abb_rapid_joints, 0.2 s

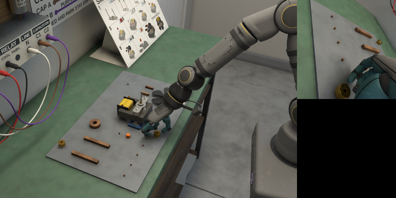R joints 43 27 41 121 36 13 -78, 481 40 872, 0 0 -100, 82 58 0, 21, tips 14 16 90, 14 63 91, 5 36 62. Torso joints 531. Base. Camera 339 749 1608, 18 -75 -63, -96 -26 3
MoveAbsJ [43.0,27.2,41.1,120.8,36.1,13.3,-78.1], vmax, fine, tool0;
g_MoveTo 21.1;
Set_thumb [13.7,16.0,90.4];
Set_index [13.5,63.0,91.3];
Set_middle [5.2,36.3,62.0];
Set_torso [530.7];
Set_base [0.0,0.0,0.0];

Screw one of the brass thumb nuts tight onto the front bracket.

MoveAbsJ [43.0,27.7,41.2,120.8,36.1,12.7,-78.4], vmax, fine, tool0;
g_MoveTo 21.9;
Set_thumb [14.0,15.5,90.4];
Set_index [13.5,63.8,91.3];
Set_middle [5.2,36.5,61.4];
Set_base [0.2,0.1,0.0];
